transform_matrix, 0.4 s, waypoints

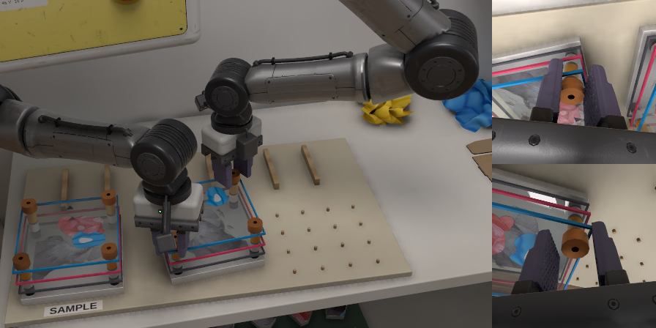R 95 -243 907, 0 0 -100, 39 -92 0, 34. L -42 -99 906, 0 0 -100, 45 89 0, 24. Base. Camera -801 46 1628, 76 -26 -60, -33 -94 0
right matrix: 0.919 0.394 0.002 0.095 0.394 -0.919 -0.001 -0.243 0.001 0.002 -1.000 0.907; gripper: 0.034
left matrix: -0.894 0.448 0.000 -0.042 0.448 0.894 0.001 -0.099 0.000 0.001 -1.000 0.906; gripper: 0.024
base: 0.000 0.000 0.000

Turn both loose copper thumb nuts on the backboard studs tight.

right matrix: 0.163 0.987 0.006 0.096 0.987 -0.163 0.002 -0.244 0.003 0.005 -1.000 0.907
left matrix: -0.927 -0.375 -0.001 -0.029 -0.375 0.927 -0.001 -0.106 0.002 0.000 -1.000 0.907; gripper: 0.034
